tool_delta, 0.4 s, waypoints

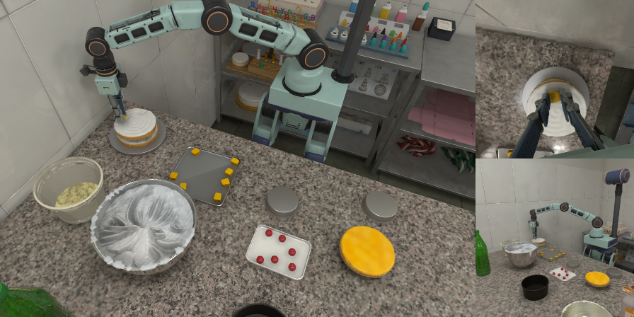R -388 815 892, 1 100 1, -3 -1 100, 23. Base. Camera 1784, 3 76 65, 100 -3 0

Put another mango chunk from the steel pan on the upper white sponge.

R500500503500500500499 B500500500
